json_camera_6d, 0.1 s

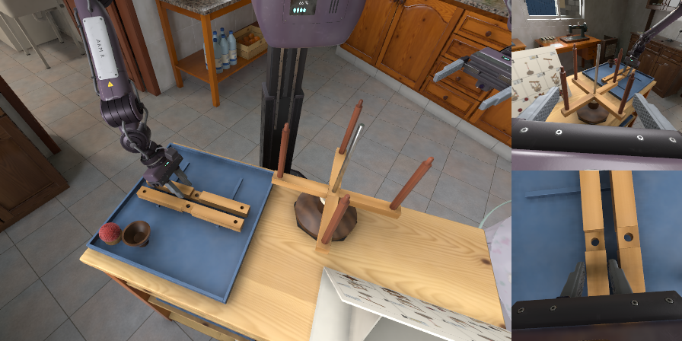R -222 56 796, 43 69 59, -34 73 -60, 35. L 467 -185 587, -88 48 -7, -43 -70 57, 110. Base. Camera 690, 1 -64 -77
{"right": {"position": [-0.222, 0.056, 0.796], "rotation": [0.837, -0.056, -0.544, -0.341, 0.725, -0.598], "gripper": 0.035}, "left": {"position": [0.467, -0.185, 0.587], "rotation": [-0.222, -0.533, -0.817, -0.427, -0.700, 0.573], "gripper": 0.110}, "base": [0.000, 0.000, 0.000]}

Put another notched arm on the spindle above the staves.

{"right": {"position": [-0.221, 0.061, 0.802], "rotation": [0.837, -0.056, -0.544, -0.342, 0.723, -0.601], "gripper": 0.035}, "left": {"position": [0.467, -0.185, 0.587], "rotation": [-0.221, -0.533, -0.816, -0.427, -0.699, 0.573], "gripper": 0.110}, "base": [0.000, 0.000, 0.000]}
